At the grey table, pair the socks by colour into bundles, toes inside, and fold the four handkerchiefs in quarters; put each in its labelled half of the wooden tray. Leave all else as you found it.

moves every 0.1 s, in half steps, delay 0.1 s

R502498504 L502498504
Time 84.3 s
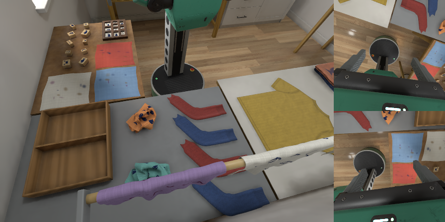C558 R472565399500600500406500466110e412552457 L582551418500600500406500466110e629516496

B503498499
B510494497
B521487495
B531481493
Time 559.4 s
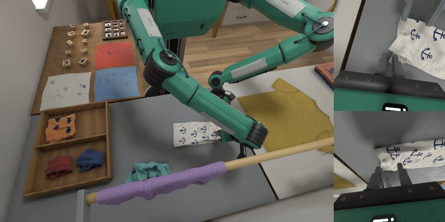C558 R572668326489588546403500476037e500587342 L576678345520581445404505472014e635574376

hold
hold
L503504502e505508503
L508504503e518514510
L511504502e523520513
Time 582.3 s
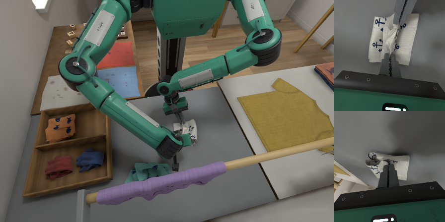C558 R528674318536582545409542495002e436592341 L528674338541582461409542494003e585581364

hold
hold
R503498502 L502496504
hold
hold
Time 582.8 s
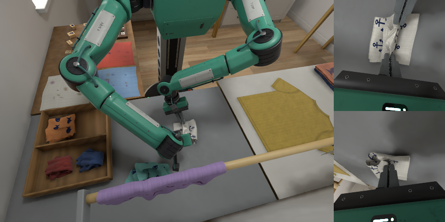C558 R528674319536582545409542495002e436592341 L529674338541582461409542494003e585581364

hold
R502496501500500500526 L501496503500500500525
R502494501
hold
R501496503
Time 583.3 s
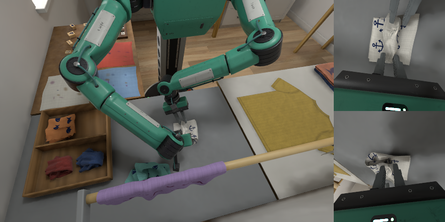C558 R528673318536582545409542495028e436592341 L528673338541582461409542494028e585581364

hold
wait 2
R496488499 L496486502
R491478499 L492476502
R489472498 L487474501
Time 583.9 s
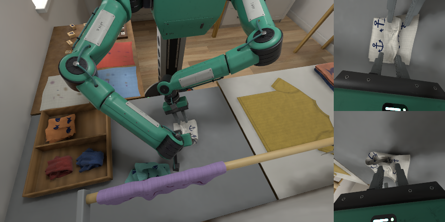C558 R528672318535582545409542495028e435591341 L528672338541582461409542494028e585580364

R489472498 L487474501
R488474496e493486500 L487474501
R489478498e497482498 L489476502
R494484501e498492499 L493484503
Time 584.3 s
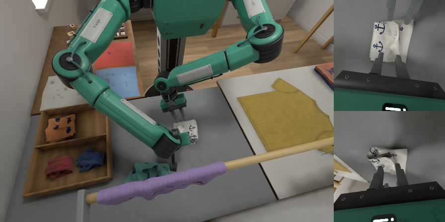C558 R525667317536582545409542495028e433588342 L525667338541582461409542494028e583577364

R499492502
hold
hold
hold
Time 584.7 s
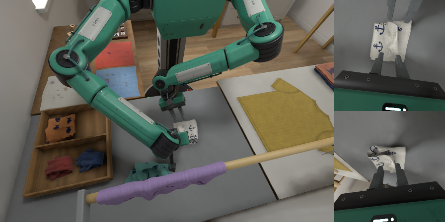C558 R524665316535582545409542495028e432586342 L524665338541582461409542494028e583576364

hold
R522500510498498513493 L518500498500492514493
R542500517498498528488 L533500494498486528488
R551500518498498530500 L542502495497486529500
R544504518498498528497 L537502496498488528497
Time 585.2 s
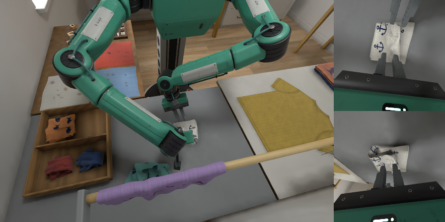C558 R528665318527586544406533493016e439584339 L527665337534586462406533489016e591576364

R534506514497496525500 L528504498497490525500
R529508510499496523500 L524506500494494523500
R528510509498496520500 L525510503496498519500
R528512509498494518500 L525512503498502518500
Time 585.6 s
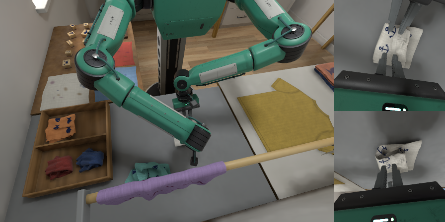C558 R536667321510589544402516491013e454582336 L534666336522590462403515482013e606578366

R523522509499492516500 L523522506497506515500
R517532507498494513500e559514499 L520536506498506513500
R511540505499496509500 L511542505499504509500
R503538502499498502497 L503540502
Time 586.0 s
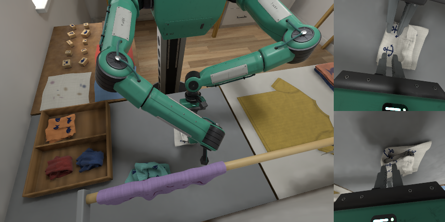C558 R541673323495590542401501486013e467583335 L539672337508591459401501484013e617582369

R499524502500500500500 L499524502
L497506501
L499498502500500500497
L501498503500500500496
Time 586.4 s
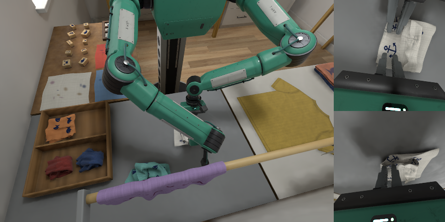C558 R542678323493590542401499485010e470586336 L539678337506591459401500485013e617586370

hold
R499498502498500499503 L501498503500500500504
R501498503500500500503
R501498503500500500500
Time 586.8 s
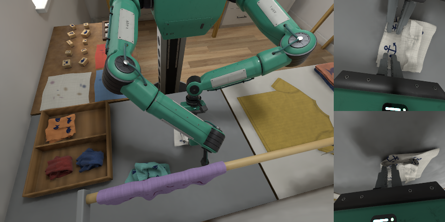C558 R542678323494591542401500485013e469586336 L539678337506591459401500485012e617586370

R501500503500500500497
hold
hold
hold
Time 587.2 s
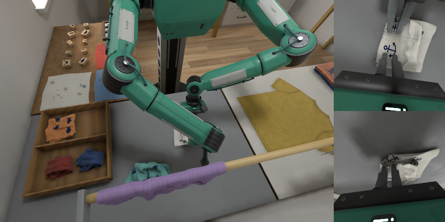C558 R542678323493590542401500485010e469586336 L540678337506591459401500485012e617586370

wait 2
R498500503500500500503
R498502503500500500511 L499500502500500500509
R496500502 L494500501
R492500502500500500509 L493498500500500500515
R488500499 L490498500
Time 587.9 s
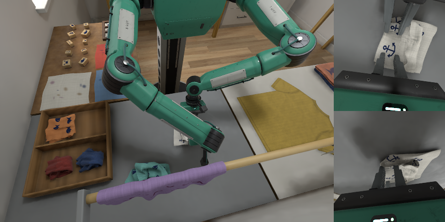C558 R542678323493590542401500485021e469587336 L539678337506591459401500485021e617586369

R488500499500500500510 L490498500500500500509
R490500500 L490498500
R491498503498500499509 L490498500499500502509
R489498502 L490500500
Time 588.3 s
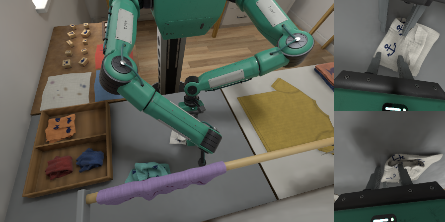C558 R539679323493590543401500485039e467586336 L537678337506591459401500485039e615586369

R490500500499500502509 L490498500500500500509
R490500500 L490498500
R490498500500500500509 L492498502500500500509
R490498500 L492498502
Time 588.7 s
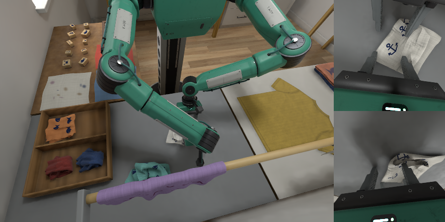C558 R537679322493591542401499485057e465586336 L535678337506591459401499485057e613587368

R490498500500500500509 L490498500500500500509
R490498500 L490500500
R490498500500500500509 L490498500498500499509
R490498500 L490498500
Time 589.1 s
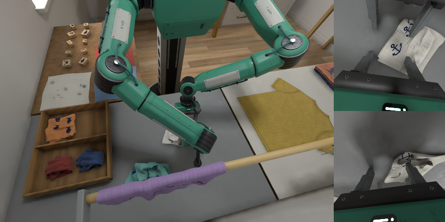C558 R535679322493591542401499485075e463586336 L532678336506591459401500485075e611587368

R491498503500500500509 L490498500500500500509
R491498503 L492498502
R490498500500500500509 L492498502500500500509
R490498500 L490498500
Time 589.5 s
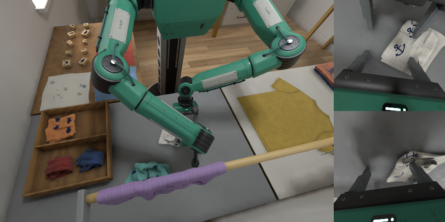C558 R532679322493590542401500485093e461585336 L530678336506591459401500485093e609587368

R492498502 L490498500
R494498501
hold
hold
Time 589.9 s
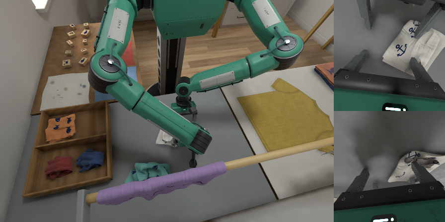C558 R531679321493590542401500485102e460585336 L528678336506591459401500485102e607588367

hold
R501476503500500500490 L501476503499500502490
R499454502500500500470 L499454502499500502470
R488450499500504500500e484468499 L492452504
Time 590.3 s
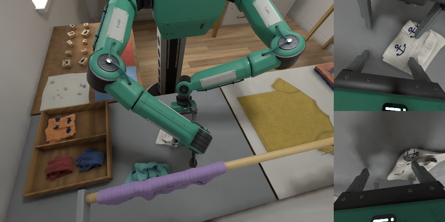C558 R530675321493590542401500485092e459584336 L528675335506591458401499485083e608587367

R473460496500506500460 L483464510501500498467
R457470492500510500468 L469474513
R447478493500512500500 L464482514
R465486495500508500500 L476490510
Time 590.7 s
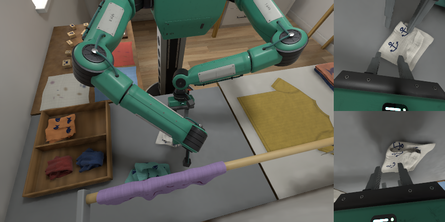C558 R523668320496590542400499491040e452578336 L523668337506591459401500485040e605582366

R490494500
L503498502
hold
hold
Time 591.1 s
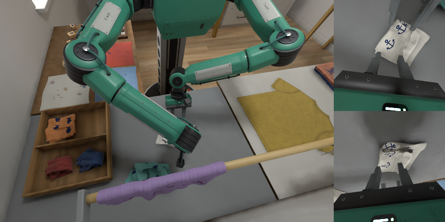C558 R520666319497590543400500494040e447577337 L521667338506591459401500485040e603582366

R499498502
R499498502 L499498502
hold
hold
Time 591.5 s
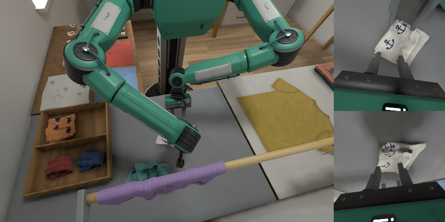C558 R520666319497590543400500494040e447577337 L521667338506591459401500485040e603582366

R492492502500514500500 L512494504506492502500
R482488502503528499503 L522488503512486504497
R479488502503532499500 L525486503517484504500
R482490505503530499500 L523488501517484504500
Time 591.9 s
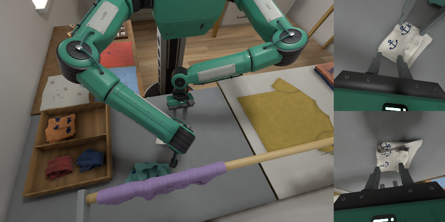C558 R517665319503590544400500507043e443576338 L524665338507593465402499478037e605582366

R485492504503530499500 L522488500517484504500
R485492504504532498500 L522490500517484504496
R485492504504532498500e469498510 L520492499517484504500
R487494505503530499503e470494511 L517492500515482506500
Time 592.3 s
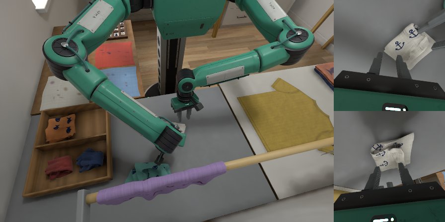C558 R513664319514589544405500531043e434576340 L528663338507597479406500466033e610582367

R489494505503530499500e469496513 L516492499515482506500
R491494506504532498500 L513494499517482507500
R493496507504532498500 L511496498516482509500
R494496508501530498503 L509496497516482509496
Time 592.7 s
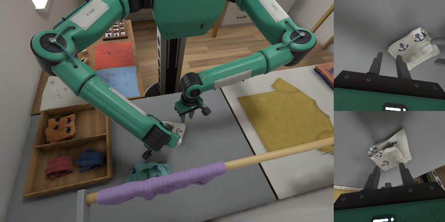C558 R511663320525587542415499553046e426575343 L531662337504600492412500453033e614583368

R499496509501530498500 L507498497516482509500
R499496509502530497500 L505498496515482510496
R499498509502530497500 L503500492515482510500
R499500512502532497503 L501500491515480510500
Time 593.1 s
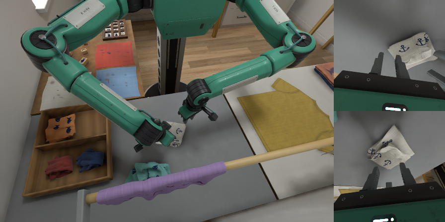C558 R510663321535586537428500569049e419575346 L532662336498600502418500442028e617587370

R501500513502532497500 L498500492514480512500
R503500514501530498500e479492512 L497502491515480513497
R503502514501530498500 L495504489514480515500
R503504514502532497503 L494504488513480513500
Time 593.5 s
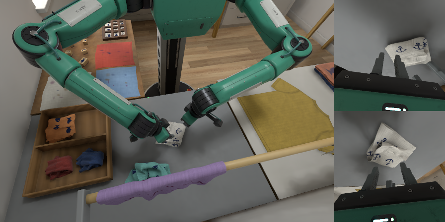C558 R510663323545585527449500586052e413574350 L531663333486598514429500429025e618591371

R503504514501532496500 L494504488513480513500
R503504514501530496500 L492504487513480516500
R505504513501530496500 L492508490513480516500
R508506513499532497503 L492508490510478517497
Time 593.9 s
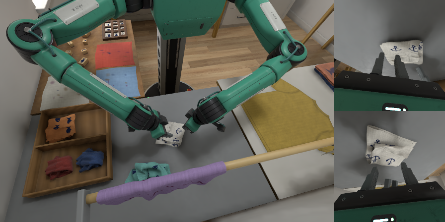C558 R510665326553583516471499596055e408574353 L530664330472594521441500419025e619597372

R506506512498532499500 L490508490510478517500
R506508512500530500500 L488510492510480517500
R509508508501530498500e501500498 L487510494509480518500
R512512508501530498500e501512498 L486512495508478520500
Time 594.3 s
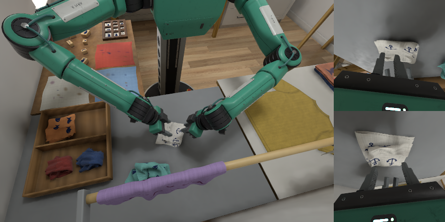C558 R512667328556583503495500600058e406571354 L527667327457587522455501411022e620603375

R516518509500532500500e509520494 L484522499509476523500e506524509
R523524509500532500500e510534492 L483532500509476523500e506548523
R521528505498524499500e507548497 L487540501506482516500
R511528502498512499500 L492548504502490508500
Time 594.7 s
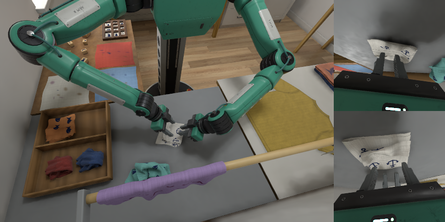C558 R515671329556582492516499599058e407575354 L524671326441579519470500405022e622611379

R503516502500506500500 L496528502
L499508504500500500500
hold
hold
hold
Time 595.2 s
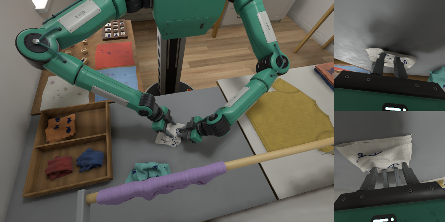C558 R516675329556582488522499598058e407581354 L522678327438576517474500403022e621617381

hold
R503500502
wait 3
R503504502 L502500501
R503512502 L502502501
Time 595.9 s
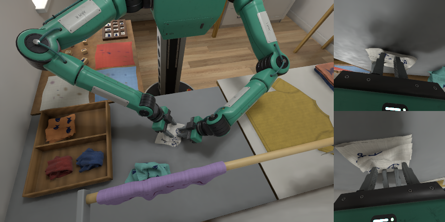C558 R516675329556582488522499598058e408581354 L522678327438576517474500403022e621617381

R502514501
R502512501 L501504503
R503508502
hold
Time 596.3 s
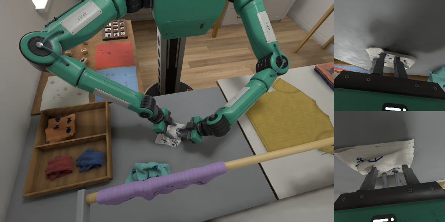C558 R517678329556582488522499598058e409583353 L522678327438576517474500403022e621617381

hold
R492504504
R484502506
R479502505
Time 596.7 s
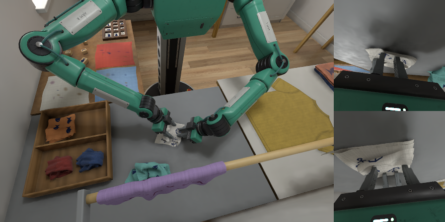C558 R516678329556582488522499598058e408583354 L522678327438576517474500403022e621617381

R478502507
R478502507
R478502507
R479502505
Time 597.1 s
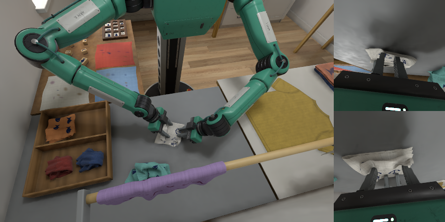C558 R512678330556582488522499598058e405582356 L522678327437576517474500403022e621617381

R479502505
R477502506e494492505
R478502507
R487502505
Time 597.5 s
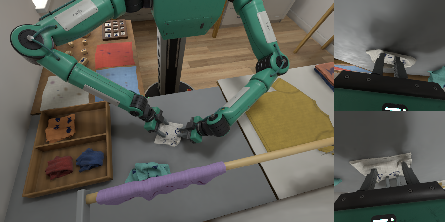C558 R507678331556582488522499598058e402581358 L522678327437576517474500403022e621617381

hold
hold
R487502505
R475500507e485502514
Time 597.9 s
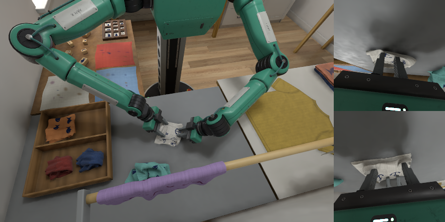C558 R506678331557582488522499598058e401580359 L522678327437576517474500403022e621617381

R473500508e478508521
R473502508e482508519
R474500506
R477498506
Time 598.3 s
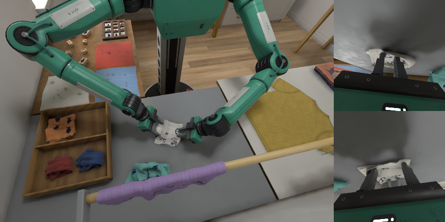C558 R500678332556582488522500598058e396581363 L522678327437576517474500403022e621617381

R477498506
R479496505
R479492505
R481486506
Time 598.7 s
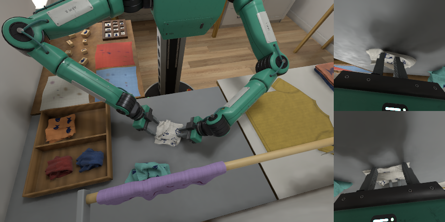C558 R494678332556582488522500598058e392580367 L522678327437576517474500403022e621617381

R488482506e485502519
R498480503e487506515
R502478501
R504474501
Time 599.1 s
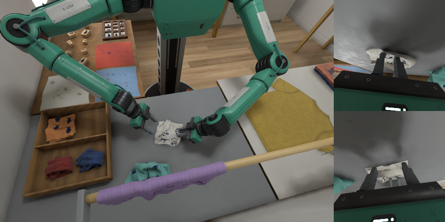C558 R492674333556582488522500598058e388580371 L522678327437576517474500403022e621617381

R509472501
R509474501
R506482502
hold
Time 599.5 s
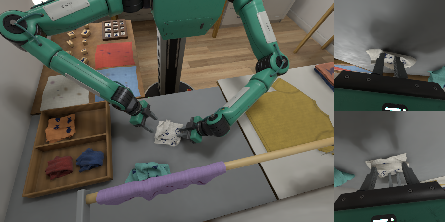C558 R493669333556582488522500598058e387578372 L522678327437576517474500403022e621617381

R502498501
hold
R503498502501500503493 L503500502
R513492502504500512500 L509476501
R525484503504500522494 L517450500
